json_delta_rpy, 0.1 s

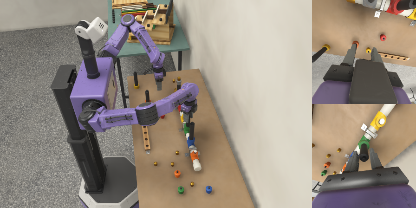R 550 -46 954, 0 0 -100, 60 80 0, 34. L 379 212 981, 0 0 -100, 17 -99 0, 48. Base. Camera 435 -1176 2146, -4 72 -69, 100 2 -4

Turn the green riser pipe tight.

{"right": {"position": {"x": 0.3, "y": -0.6, "z": 0.0}, "rotation": {"roll": 0.0, "pitch": 0.0, "yaw": 0.5}}}
